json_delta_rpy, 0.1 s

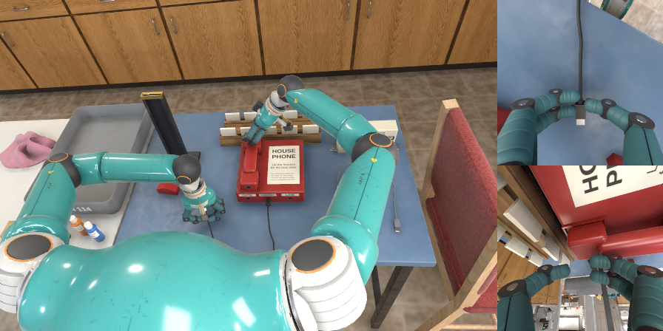R 641 -48 108, 13 57 -81, -98 21 -1, 25, tips 0 -22 129, 12 20 131, -12 20 131. L 385 68 15, 0 0 -100, -36 93 0, 7, tips 0 14 129, 12 -8 130, -12 -12 131. Base. Camera -121 -212 880, 63 16 -76, 9 -99 -13

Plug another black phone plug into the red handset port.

{"right": {"grip": 0.26}, "left": {"position": {"x": 0.1, "y": 0.0, "z": 2.2}, "grip": 0.00}}
